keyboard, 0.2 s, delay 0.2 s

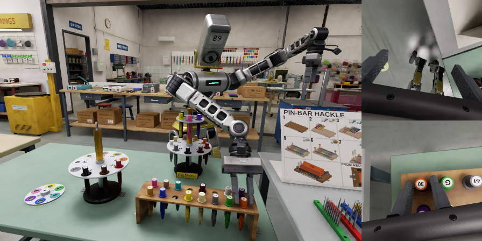R 189 360 478, -2 82 -57, -100 0 3, 29. L 641 37 972, 0 100 0, -70 0 -72, 110. Base. Camera 477, 1 26 97, 100 -2 0

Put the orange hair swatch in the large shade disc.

R> x17
